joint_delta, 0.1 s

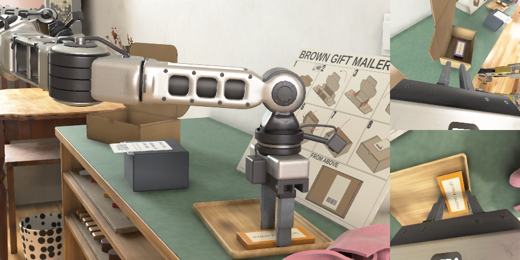R joints 116 101 -117 57 -94 87 -15, 214 -728 24, 0 -1 -100, -47 -88 1, 49. L joints 108 63 -106 104 -43 50 -60, 463 149 177, 16 -77 -62, -99 -14 -7, 20. Torso joints 322. Base. Camera -436 -1244 340, 67 71 -20, 73 -68 1

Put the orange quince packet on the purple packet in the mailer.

R500498493494508497496497 L501499500499500500502500 B500500500
